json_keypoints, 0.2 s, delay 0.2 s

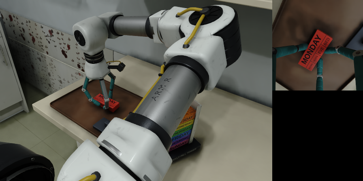R 559 92 830, 16 0 -99, -98 7 -16, 37, tips 0 -32 199, 15 15 197, -15 15 197. Camera 50 -319 1337, 72 39 -57, 50 -87 4
{"arm": {"points": [539.5, 91.8, 948.2, 587.3, 89.6, 834.5, 531.2, 93.6, 825.1], "thumb": [0.0, -32.4, 199.0], "index": [14.9, 15.2, 196.7], "middle": [-14.6, 15.2, 196.9]}}

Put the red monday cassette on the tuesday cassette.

{"arm": {"points": [509.0, 30.6, 1007.4, 573.7, 49.7, 906.0, 535.0, 47.3, 889.6], "thumb": [0.0, -14.2, 194.5], "index": [5.0, 2.7, 192.3], "middle": [-4.7, 2.3, 192.2]}}
